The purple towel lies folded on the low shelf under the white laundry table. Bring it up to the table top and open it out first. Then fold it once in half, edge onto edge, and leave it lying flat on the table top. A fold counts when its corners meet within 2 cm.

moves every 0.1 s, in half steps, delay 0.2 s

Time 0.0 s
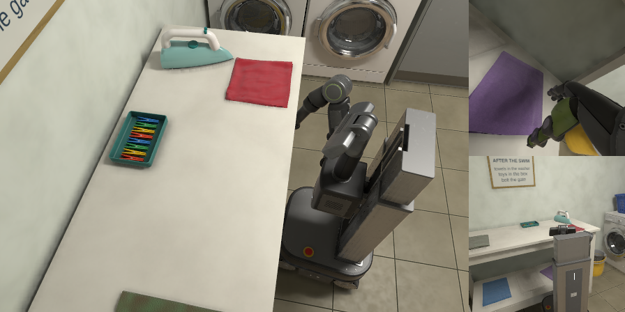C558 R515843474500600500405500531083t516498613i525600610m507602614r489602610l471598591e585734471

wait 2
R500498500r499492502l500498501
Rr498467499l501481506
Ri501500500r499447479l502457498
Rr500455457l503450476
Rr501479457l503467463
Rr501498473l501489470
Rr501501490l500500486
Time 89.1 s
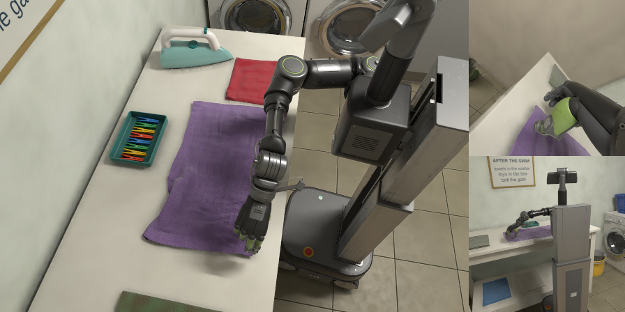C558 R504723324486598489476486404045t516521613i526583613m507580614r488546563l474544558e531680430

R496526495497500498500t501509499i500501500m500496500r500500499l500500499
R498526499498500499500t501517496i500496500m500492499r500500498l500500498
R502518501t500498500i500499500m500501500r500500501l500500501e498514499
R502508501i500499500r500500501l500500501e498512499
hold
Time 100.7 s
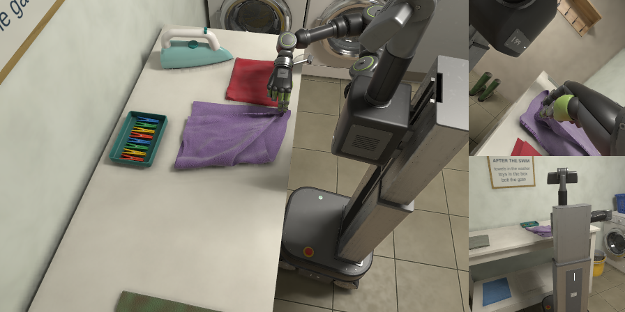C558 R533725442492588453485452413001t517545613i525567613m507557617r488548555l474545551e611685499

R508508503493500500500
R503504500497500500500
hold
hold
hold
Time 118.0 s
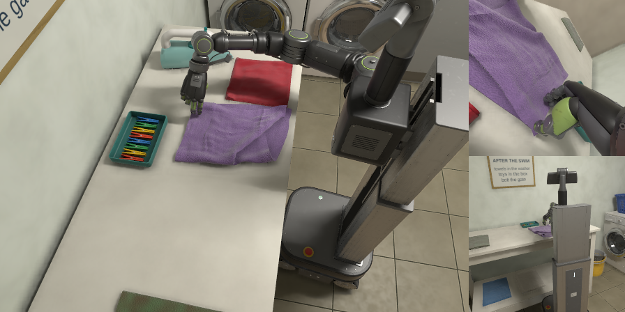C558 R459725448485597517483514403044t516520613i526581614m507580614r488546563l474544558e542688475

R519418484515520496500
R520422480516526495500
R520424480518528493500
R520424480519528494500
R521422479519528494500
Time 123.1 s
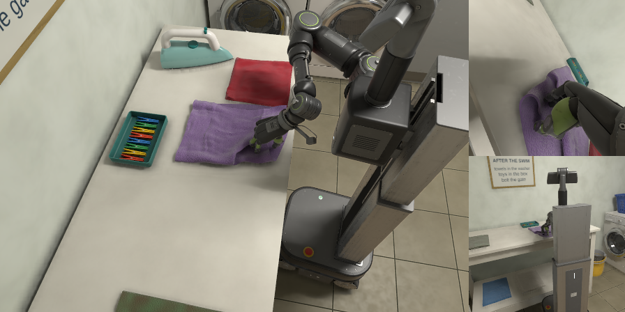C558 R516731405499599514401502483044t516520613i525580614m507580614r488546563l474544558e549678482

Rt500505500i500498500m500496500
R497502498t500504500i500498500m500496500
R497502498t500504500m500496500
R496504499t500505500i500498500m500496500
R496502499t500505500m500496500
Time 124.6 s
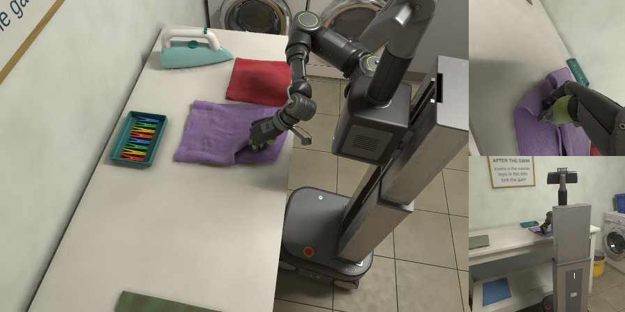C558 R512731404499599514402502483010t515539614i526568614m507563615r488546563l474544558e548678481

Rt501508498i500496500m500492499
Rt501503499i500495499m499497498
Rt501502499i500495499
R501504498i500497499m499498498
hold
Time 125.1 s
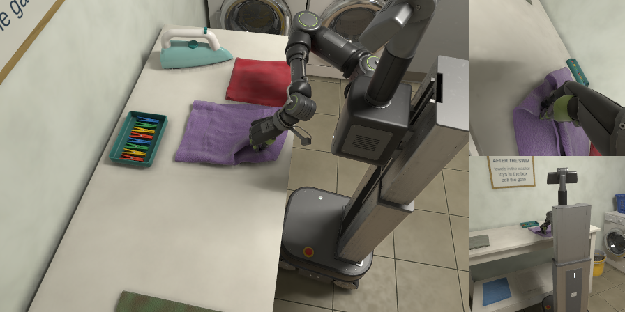C558 R512731404499599514402502483004t516542614i525564613m507560616r488546563l474544558e548678481

R501502498t500502500
R507494498501502496500t501500500i500501501
R514484495499504492500i500502501
R519476494500504487500t501508498i500504501m500496499
R520470493501504488500t502519493i499497499m499492496r500500498l500500499
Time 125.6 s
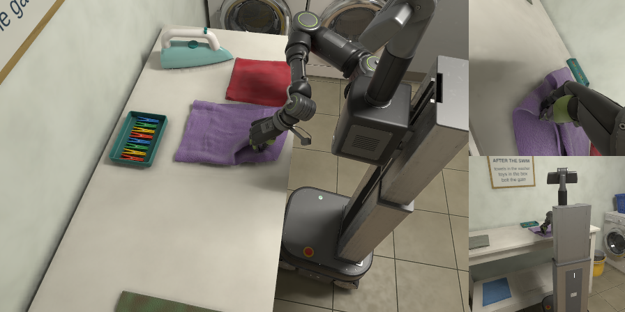C558 R513730404501599514401504484005t516541614i526564613m507560615r488546563l474544558e548677481

R518472493501504488500t504528487i499490498m499487494l500500498e493496490
R515476494500506490500t505529485i499489497m499486493r500500498l501500498e495494494
R510486497500504493500r500500498l501500498e496496495
Rt504526486m499486493r500500498l501500498
Rr500500498l500500498
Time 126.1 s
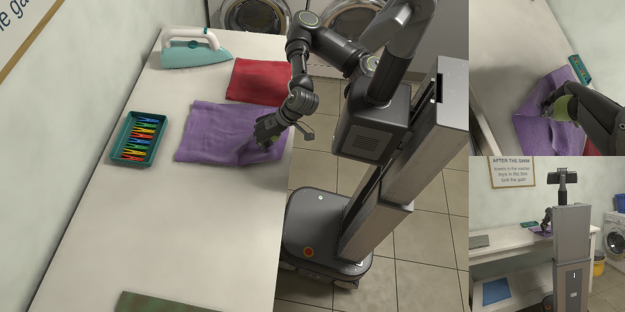C558 R517724403511598514402513487000t516547612i526563613m507558614r488546561l474544556e547676479

Rr500500498l500500498
Rr500500498l500500498
Rr500500498l500500498
Rr500500498
Rr500500498
Rr500501498l500501499
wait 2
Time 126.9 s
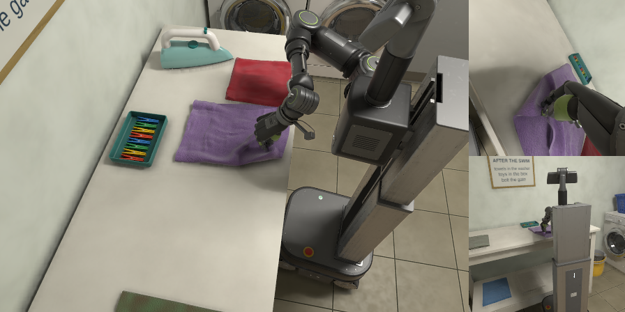C558 R518723403512598514402514488000t516549611i526564613m503556614r488547556l475545551e546675479

R504502495500502497500r499501499
R506504492499506494500
R508506489499508492500
R508506489500508490500
R510504490500508490500
R510504490500508493500l500501500
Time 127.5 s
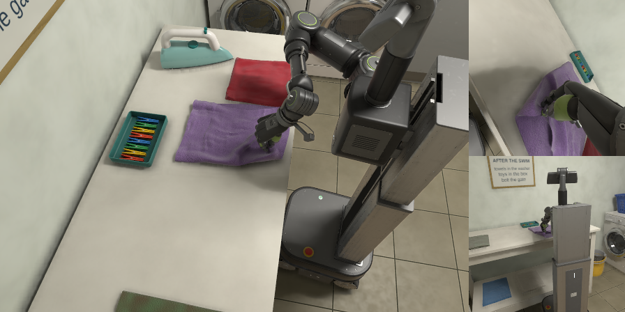C558 R519724402516598513402517491000t516549611i526564613m503556614r488548555l474545551e545675478

R510504490500508493500
R508504489499508492500
R508504489499508492500
R510504490499508492500
R510506490500508490500
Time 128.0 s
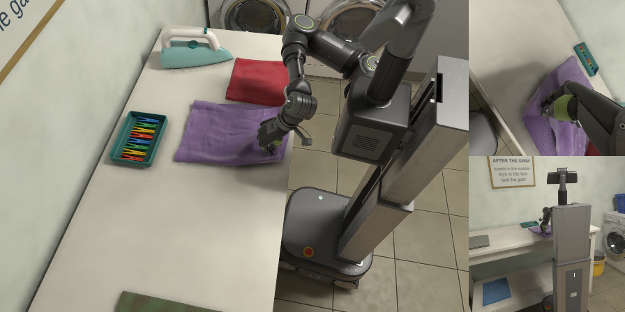C558 R522726399526596511403526499000t516549611i526564613m503556614r487548555l474546551e542675473

R510504490499508492500
R510504490500506493500
R507504490500506493500
hold
hold
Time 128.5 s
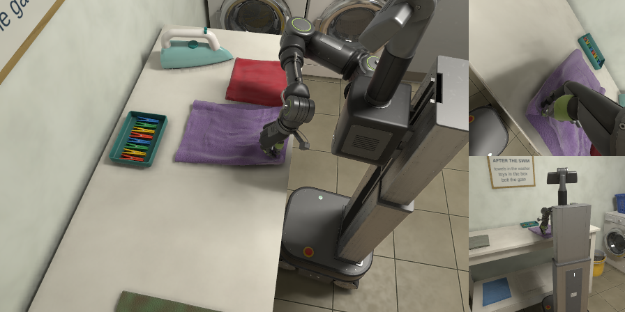C558 R524727397533594509406533505000t516549611i526564613m503556614r487548555l474546551e540676471

hold
R506500492500502500500
R511500486e491508488
R510502483500502500500e491506486
R510502483500502500500
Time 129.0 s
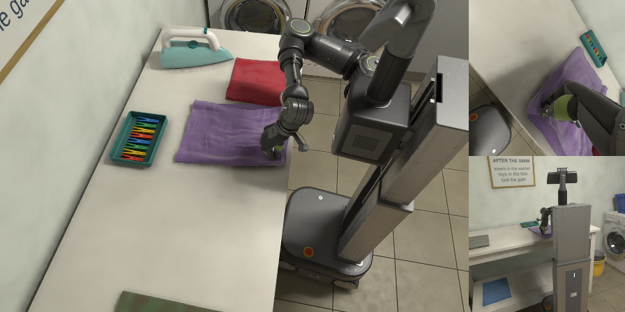C558 R526727395535593508406534507000t516549611i526564613m503556614r487548555l474546551e539676469

hold
hold
hold
hold
R502498497t504523488
R505494496t503516492i499495499m503493496r500500501l500499501
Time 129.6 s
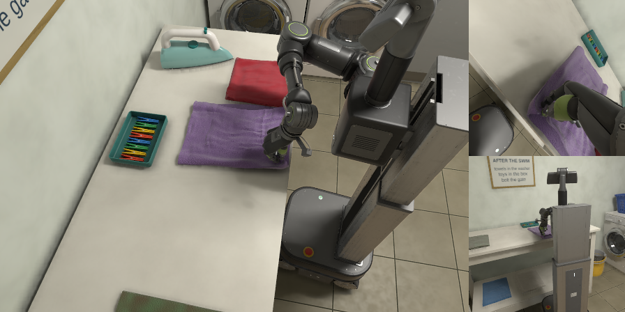C558 R527728393535593508406534508000t516549611i526564613m503556614r487548555l474546551e538676467

R505492496t501496500i500506501m503508500r500500503l500499502
R506494499t500478502i500514501m501516500r501497506l500499504
R506494499t499471502i500515500m501521500r500499505l500499506
R506494499t499472501m501520500e503486500
Rt499485500i500505500m501510500r500500504
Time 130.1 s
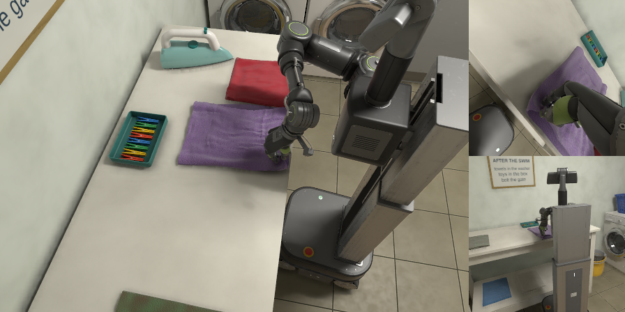C558 R528727393535593508406534508014t517540613i526573614m506567614r488546559l474545554e538676467

R501498498t500494500
Rt500499500
hold
hold
R500480500500498500500
R496462505500492500500
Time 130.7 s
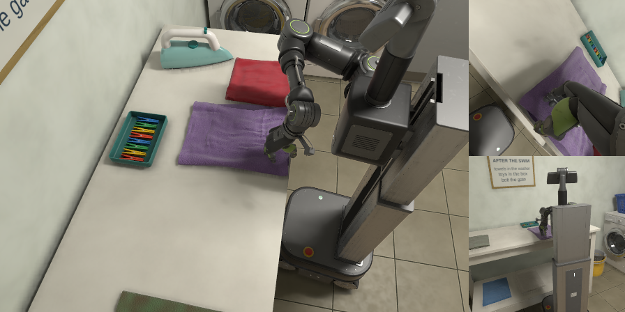C558 R529726393535593508406534508045t516520613i526580614m506581614r488546564l474544558e538674467

R486450515497484500500
R478452526496478499500e522498534
R467460537496472499500e526510545
R458474546496466499500e530520550
R454484548494466498500e531524549
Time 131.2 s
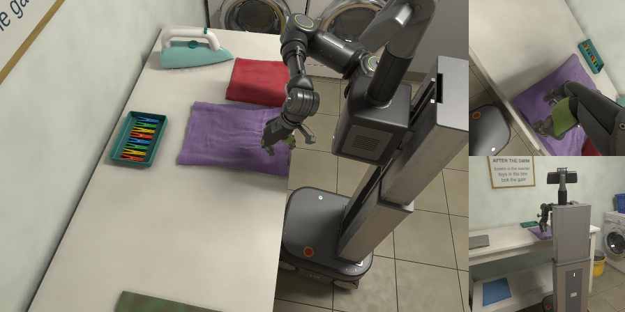C558 R526717396534594509406534498044t516520613i526580614m507581614r488546564l474544558e542672471

R453484549494466498500e530524543
R454484548494464498500
R455484546493464500500
R456484545493466500500
R459484541494470501500
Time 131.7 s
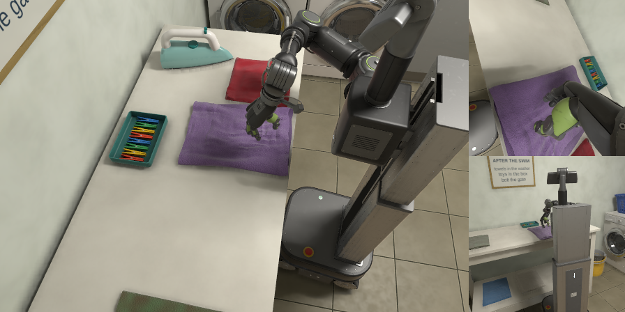C558 R513711410532594515413535465044t516520613i526580614m507581614r488546564l474544558e551678484

R467488533497476500500
R477492523498482499500
R489496512
R496498502
hold
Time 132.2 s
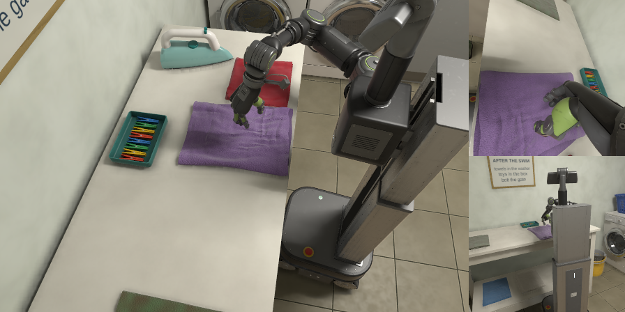C558 R505708418529594517423533446044t516520613i526580614m507581614r488546564l474544558e553679486

hold
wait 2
R501498496
Re497506498
hold
hold
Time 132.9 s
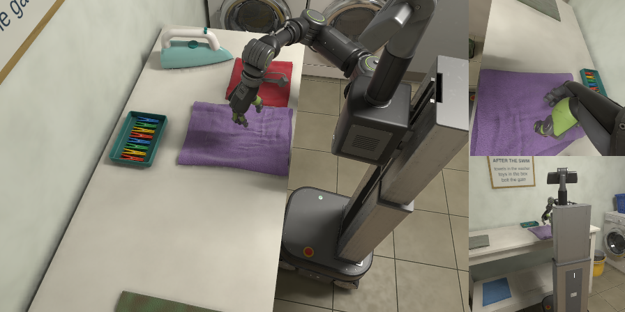C558 R504708419529594518423534445044t516520613i526580614m507581614r488546564l474544558e553679486

hold
hold
R510486497t500493500i500506499m500506500
R518468496t500488500i500512498m500512500
R529448495500498503500t500483500i500516497m500516500
R535434494e504474498
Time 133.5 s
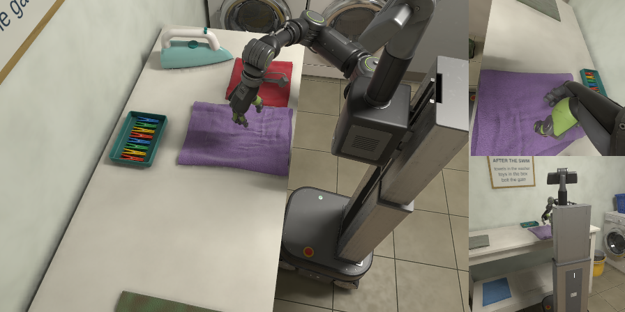C558 R505706419529594518423534445050t516517613i526583613m507584614r488546564l474544558e553679486

R540422493m500507500e504468495
R543418493e509456494
R543422493503498500500e515448494
R539428495e519446494
R529444495e519454494
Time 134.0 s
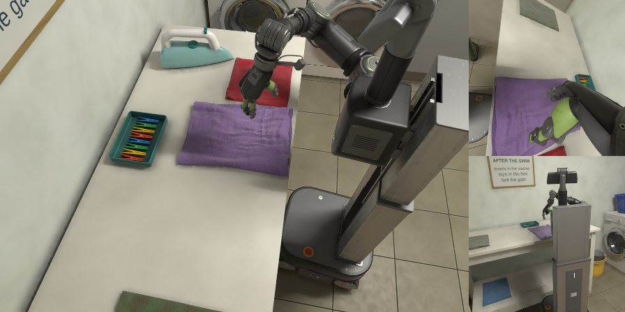C558 R515688417527595518423532444079t516502613i526597611m507598614r488546564l474544558e556669485

R519462494500500500500
R510482497
hold
hold
hold
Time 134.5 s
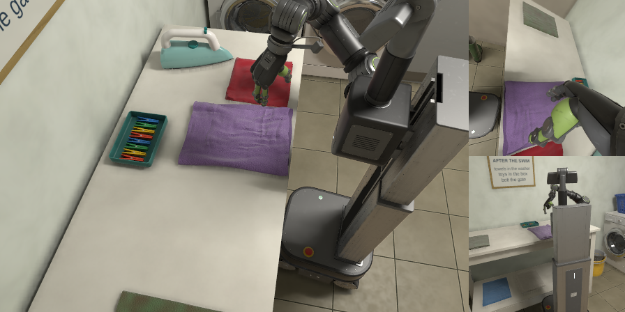C558 R520678417526595519424533444080t516502613i526597611m507598614r488546564l474544558e558662485

hold
hold
hold
hold
hold
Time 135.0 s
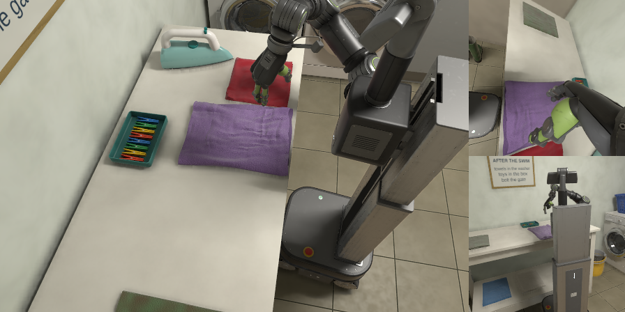C558 R520678417527594519424533444080t516502613i526597611m507598614r488546564l474544558e558662485

hold
hold
hold
hold
hold
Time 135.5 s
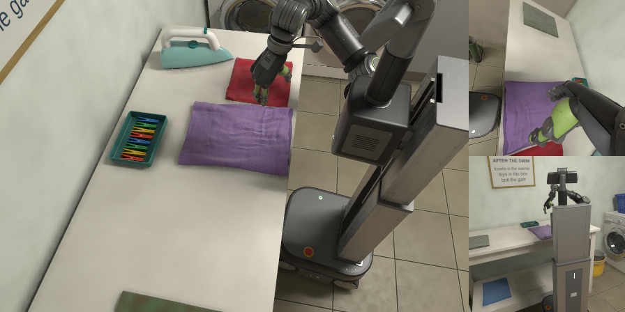C558 R520678417527594519424533444080t516502613i526597611m507598614r488546564l474544558e558662485

done
